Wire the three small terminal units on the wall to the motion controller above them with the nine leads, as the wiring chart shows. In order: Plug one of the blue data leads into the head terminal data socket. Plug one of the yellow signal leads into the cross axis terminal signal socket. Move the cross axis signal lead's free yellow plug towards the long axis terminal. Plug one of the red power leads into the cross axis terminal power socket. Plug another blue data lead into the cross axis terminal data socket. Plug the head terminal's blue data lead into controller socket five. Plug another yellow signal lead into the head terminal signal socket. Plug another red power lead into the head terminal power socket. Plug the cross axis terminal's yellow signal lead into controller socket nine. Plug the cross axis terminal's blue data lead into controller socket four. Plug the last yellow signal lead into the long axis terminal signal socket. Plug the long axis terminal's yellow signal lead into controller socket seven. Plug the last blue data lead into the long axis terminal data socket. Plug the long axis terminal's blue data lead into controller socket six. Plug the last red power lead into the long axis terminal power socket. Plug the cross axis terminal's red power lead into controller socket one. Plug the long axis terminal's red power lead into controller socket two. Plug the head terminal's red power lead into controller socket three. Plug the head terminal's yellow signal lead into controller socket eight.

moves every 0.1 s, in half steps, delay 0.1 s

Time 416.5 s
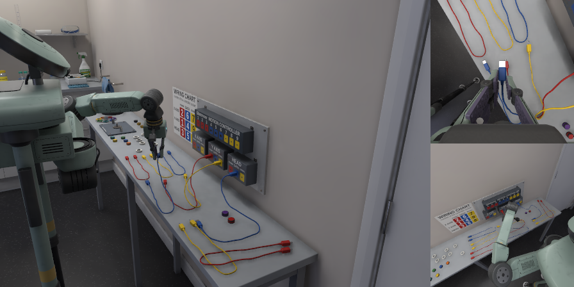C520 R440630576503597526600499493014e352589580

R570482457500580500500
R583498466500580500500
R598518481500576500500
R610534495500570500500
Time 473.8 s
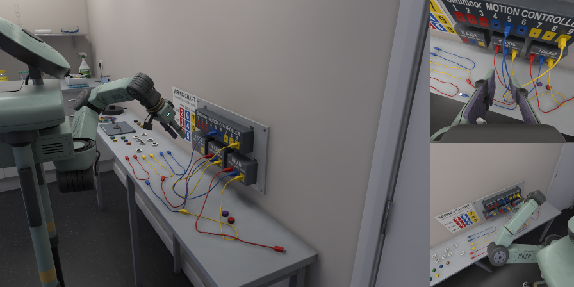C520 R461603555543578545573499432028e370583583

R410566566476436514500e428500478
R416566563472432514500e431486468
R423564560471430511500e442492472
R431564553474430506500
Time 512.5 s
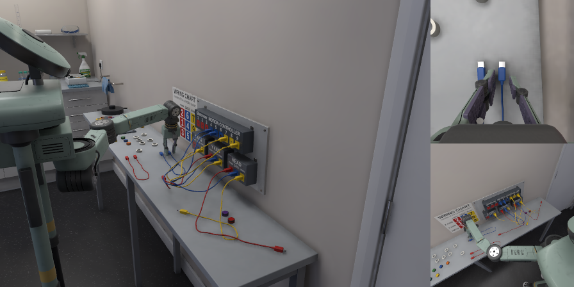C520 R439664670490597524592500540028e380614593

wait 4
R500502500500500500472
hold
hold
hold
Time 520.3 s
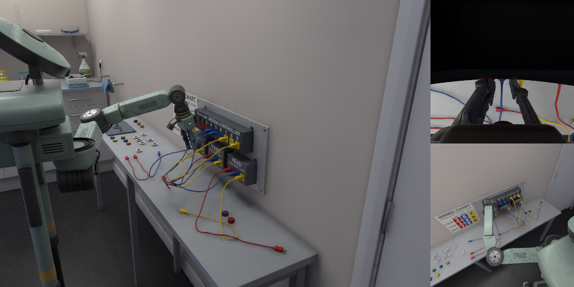C520 R472635612523596513550500413028e373603591

R460442485502498497500
R434436479503492495500
R403452494502478497500
R381472516500462500500
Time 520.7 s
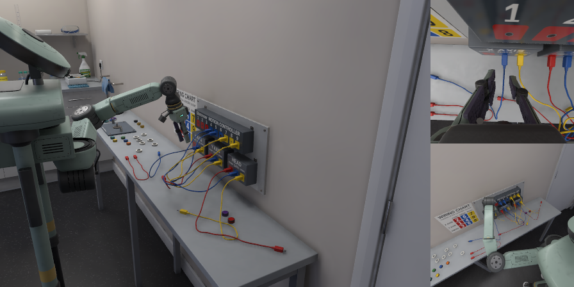C520 R462624609525596516553500415028e366599588

R373492539496450503500
R378498553495442504500
R396502575495438504500
R415504599496432503500
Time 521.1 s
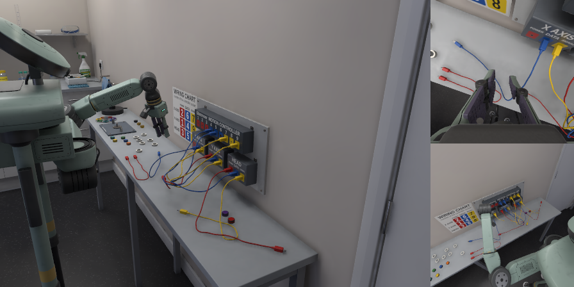C520 R437621617517596522580500440028e348597582

R442508619496432503500
R466510630499434502500
R486518632502438501500
R493528627502440501500
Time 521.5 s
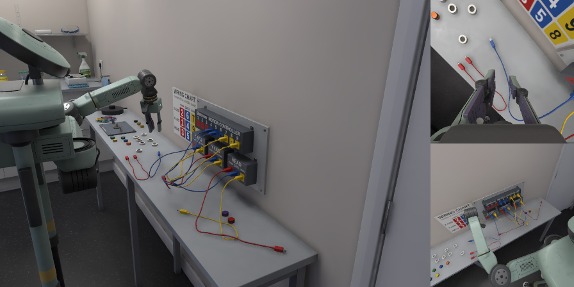C520 R426623642505597524598499483028e349595581

R496546605502448501500
R499560580503460502500
R499566555503470502500
R502558533504480500500
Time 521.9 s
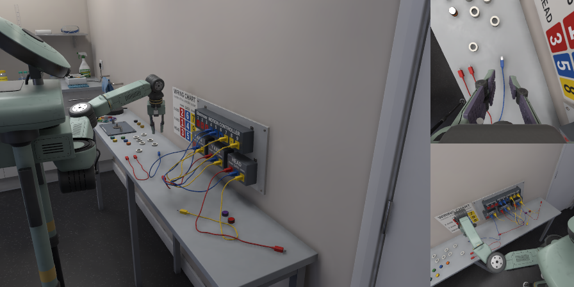C520 R426633661496597524599500516028e363596587

R501544519503488499500
R501530510502494501500
R500514504
R501506503500498500500
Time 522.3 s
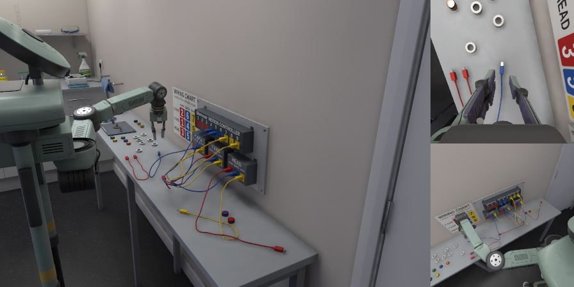C520 R426641665493597525597500524028e366600589

R500500500
hold
hold
hold
R497514501500504500500
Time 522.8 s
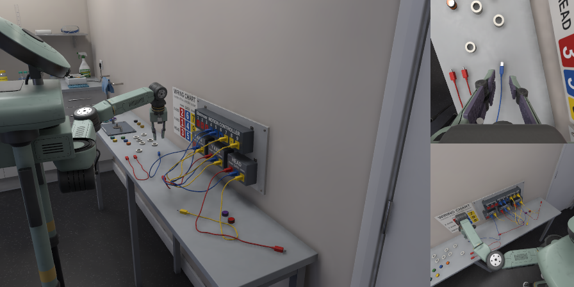C520 R426641665493597525597500525028e366601589

R497530501503508499500
R498554499503508499500
R498568499500508500500
R498572499
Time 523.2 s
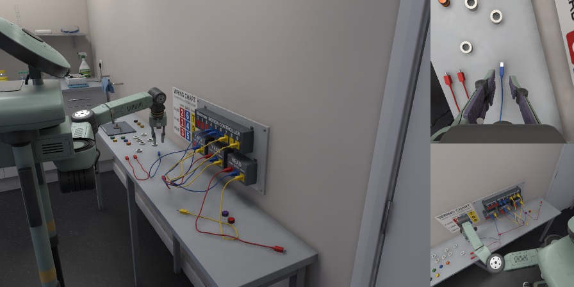C520 R425649665495596526598500520028e363604589

R498566499
R500552500
R500542500
R502530501
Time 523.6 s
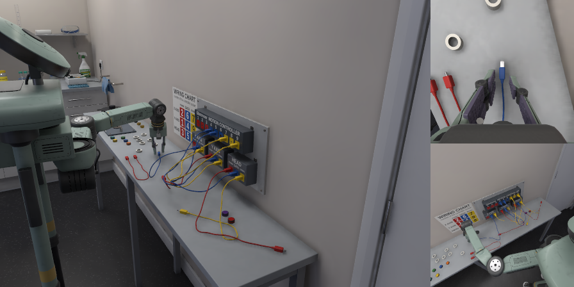C520 R425661665495597526598500519028e361610589

R500520500
hold
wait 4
R500504500500500500472
hold
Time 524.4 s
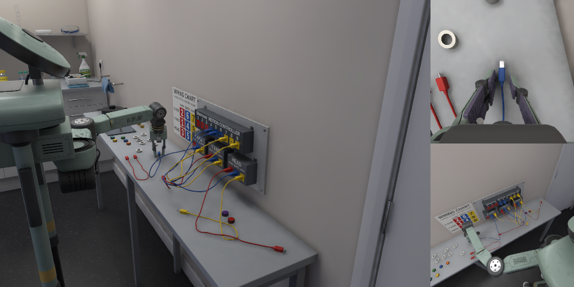C520 R425665665495597526598500519028e361612589

hold
hold
hold
hold
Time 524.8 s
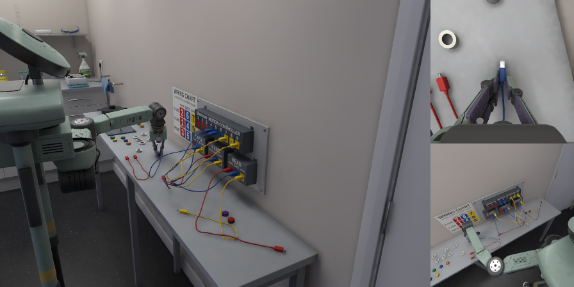C520 R425665665495597526598500519013e361612589

hold
hold
hold
hold
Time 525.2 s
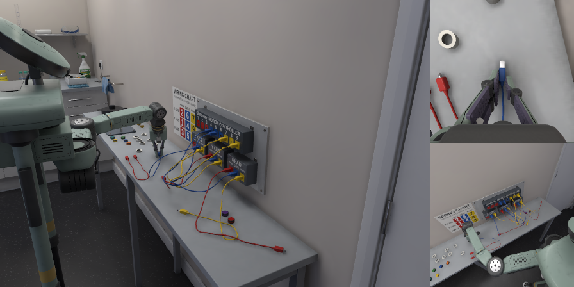C520 R425665665495597526598500519012e361612589

R502484501
R499460497
R490428485
R480406470
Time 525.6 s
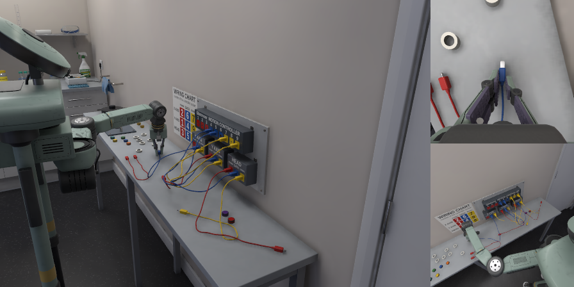C520 R425661665495597526598500519012e361610589

R469396457e463454479
R463398447500498500500
R457396442
R459398438503500502500
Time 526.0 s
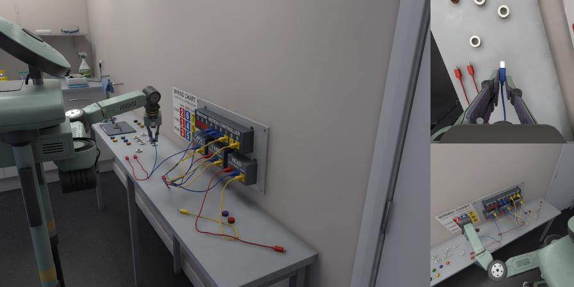C520 R419641657495596527598499519012e353601585

R461406426505500503500
R466418414510500503500
R466428401514502503500
R466436394519502504500
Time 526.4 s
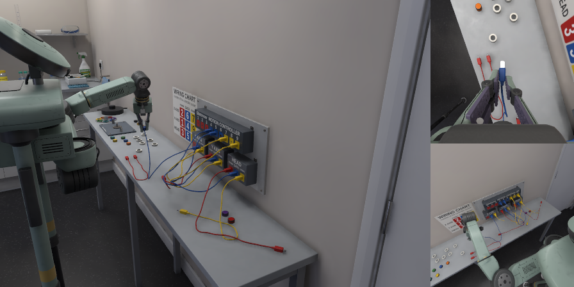C520 R412622642494595532598500519012e342591576

R466442389522502506500e437486444
R464446388522502506500e444502453
R462446392518502505500e453504457
R461454405508502502500
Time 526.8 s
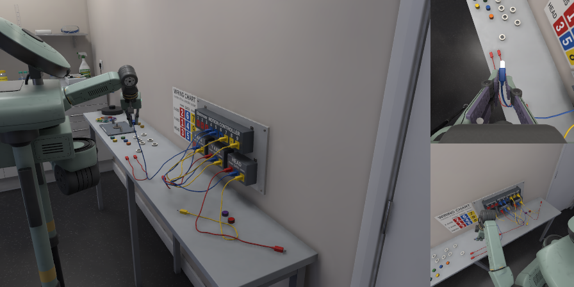C520 R404609619492588547599499517012e329587564

R472506459491496500500
R483562522477488496500e494508499
R491600561471484495500e505512512
R494604572473484494500e508524523
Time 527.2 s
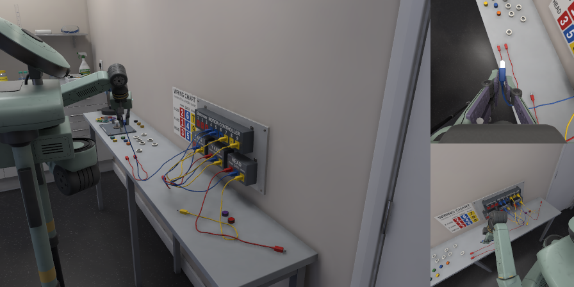C520 R399609610491589544598500520012e323588560

R500598573481488494500e517544539
R506598584485492494500
R515590588489496496500
R519586593493498496500
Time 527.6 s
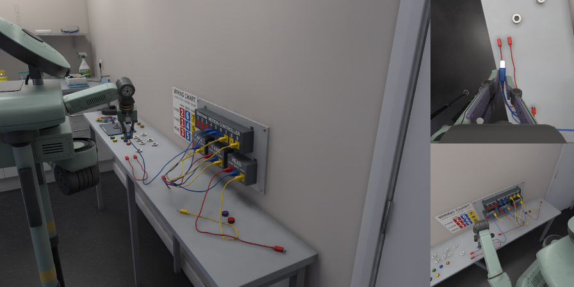C520 R398630625491596528596500529012e327595567

R522580592
R521576590
R521566581
R521558574
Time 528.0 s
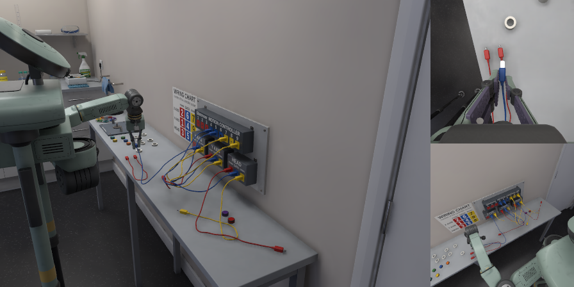C520 R402647644492597524595500530012e336604576

R522548563503502499500
R522544551
R515540534502504501500
R510538519
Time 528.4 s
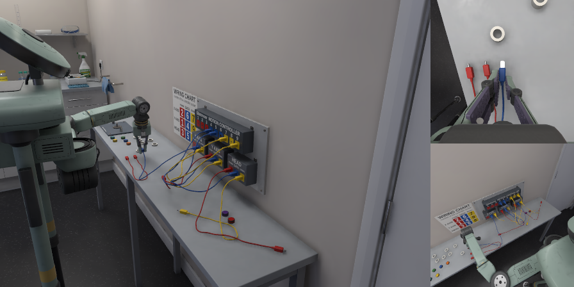C520 R406657657493597524596500529012e344609582

R504532509503502499500
R501522503
R500510500
hold
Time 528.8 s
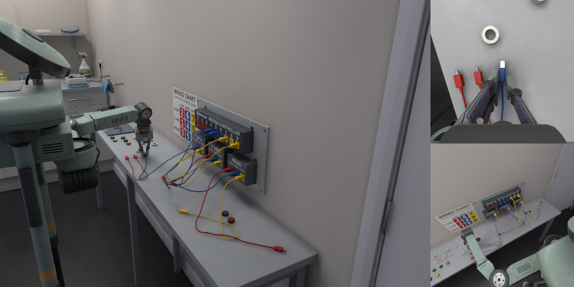C520 R407664660493597525596500528012e345612583

hold
hold
R500500500500500500530
hold
hold
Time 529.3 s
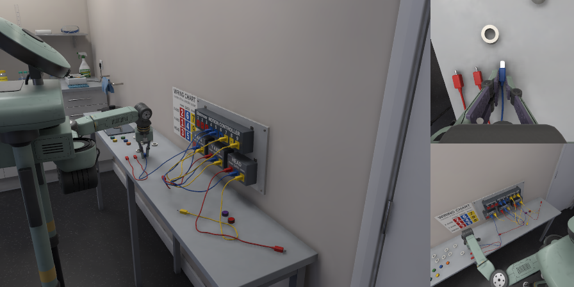C520 R407664660493596525596500528012e345613583

hold
hold
hold
hold
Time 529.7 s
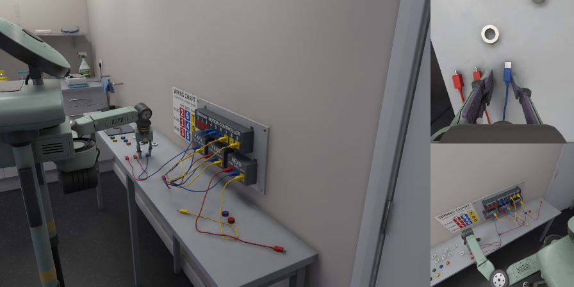C520 R407664660493596525596500528041e345613583

hold
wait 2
R506500501
R511500504500502500500
R513502505500504500500
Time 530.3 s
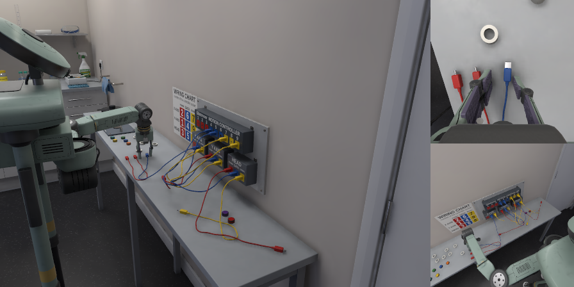C520 R408664660493596525596500528042e346613584

R511504504500504500500
hold
R503504502
hold
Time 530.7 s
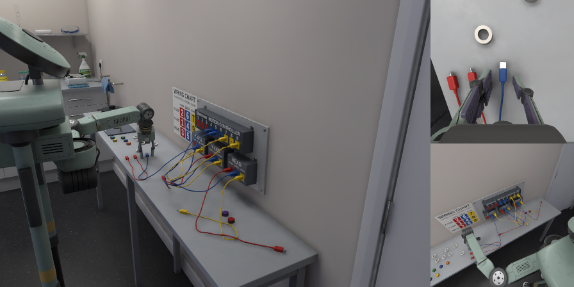C520 R410665661493597525597500526042e347613584

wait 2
R502504501500500500460
R502504501500500500460
R502504501501500498460
R502504501501500498462
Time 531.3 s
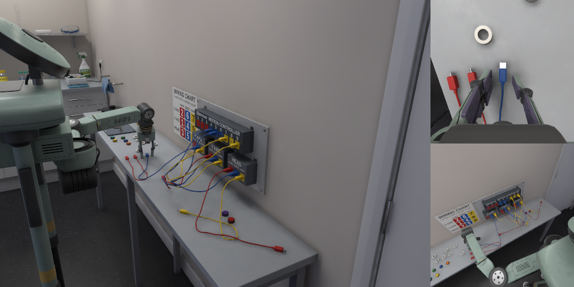C520 R410665661493597525597501526038e348612585

hold
hold
hold
hold
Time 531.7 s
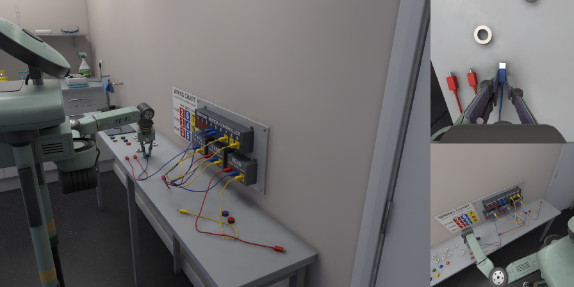C520 R410665661493597525597500526015e348613585

hold
hold
hold
hold
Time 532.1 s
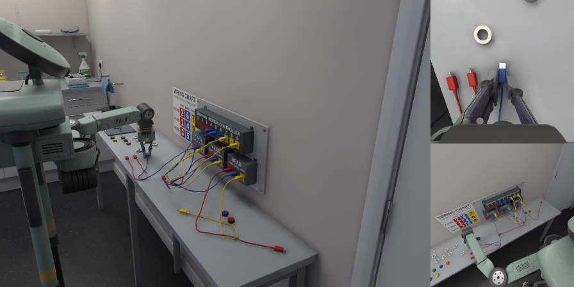C520 R410665661493597525597500526014e348613585

R501484498
R501462498
R500428488500506500500
R502404476500512500500
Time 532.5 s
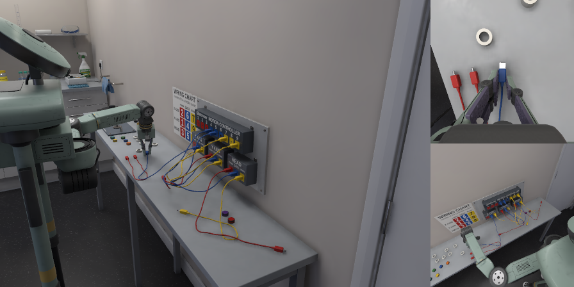C520 R410660661494597525597500526014e348611584

R503386458500520500500
R504384445500524500500e481454480
R507384435502528501500e477454476
R510388430502530501500
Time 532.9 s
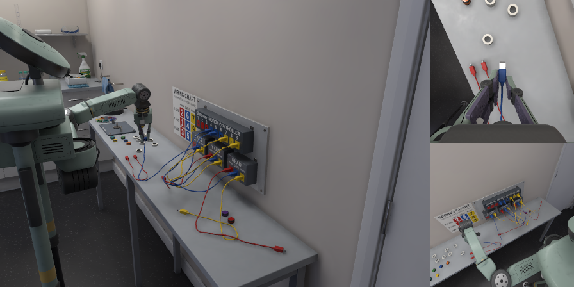C520 R411637651498596527599499511014e344601581

R516392422504534500500
R523402414507536499500
R531412407510536499500
R537418401512538500500
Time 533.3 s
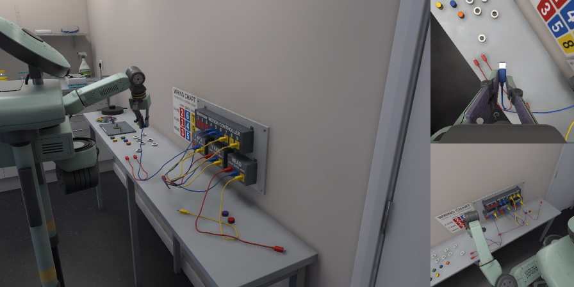C520 R415615635505595532599500487014e339592575

R541426399513540498500
R544430396515540494500
R547438396513540493500
R554444391511540492500
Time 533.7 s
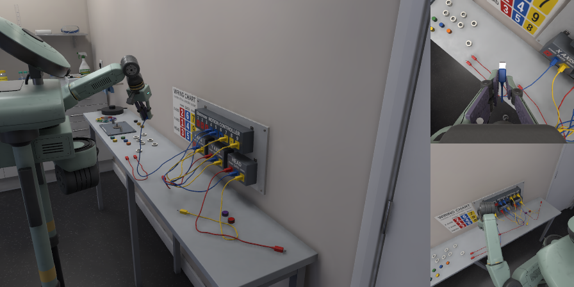C520 R423600614516590539592501460014e336586570

R559456391508538493500
R566468390508536493500
R572480389506536494500
R575490391503534495500e551494528
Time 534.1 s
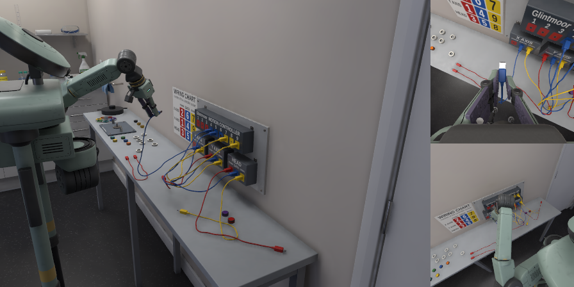C520 R436591591531586540578501438014e338584570

R579496395499532497500e572498540
R585504397497530501500e593500547
R590516408493528508500e615498548
R598530420488526514500e624488537
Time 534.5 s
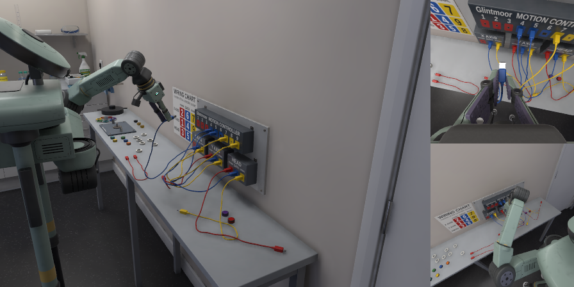C520 R452591570539586532563501422014e352582577

R606546442483522522500
R608558462480518528500
R598554489485512523500
R586546509489506515500
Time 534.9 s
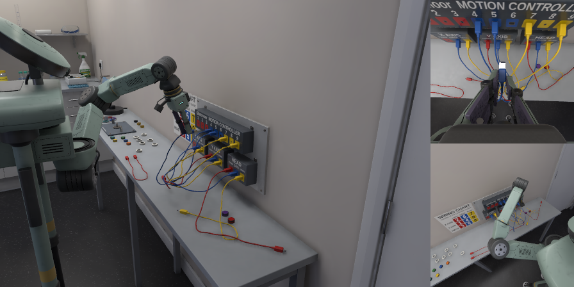C520 R473601559527595516551500414014e378579582

R571530524
R555516529500500500500
R541506525
R529502518
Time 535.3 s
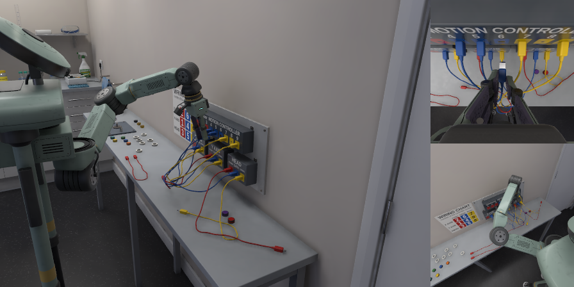C520 R487606563522597513549500413014e393579583

R515500511
hold
hold
hold
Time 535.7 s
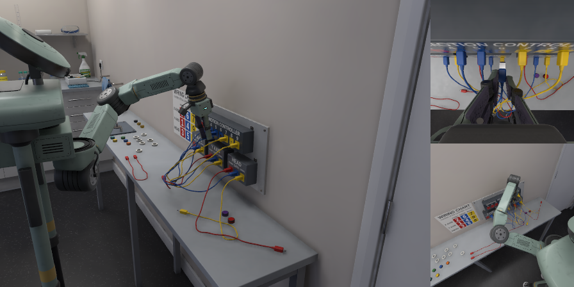C520 R490606565523597513549500413014e396580582

hold
R509500508
R518500512497498501500
R520500513
R516500512
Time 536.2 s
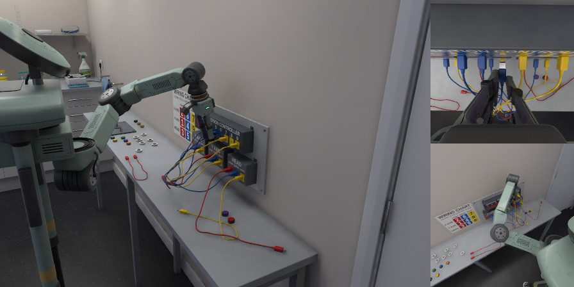C520 R492606566522597512550500413014e397580582

R512500507
R510500506501500498500
R509500505
R507498504
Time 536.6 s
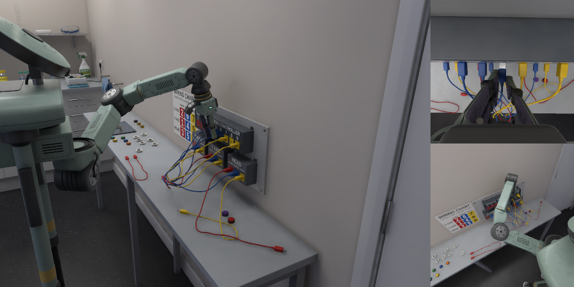C520 R495606568523597512550500413014e400580582

hold
hold
hold
R510500506502500497500
R519502511
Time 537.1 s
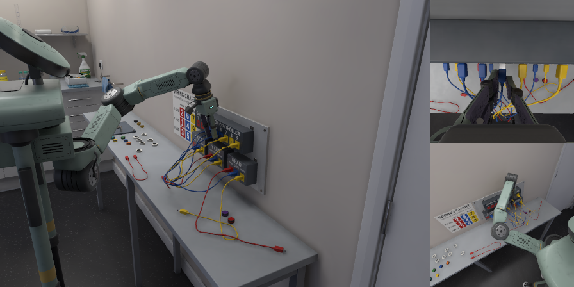C520 R495606568522597512550500413014e400580582

R517500510502500497500
R514502508
hold
R509500505
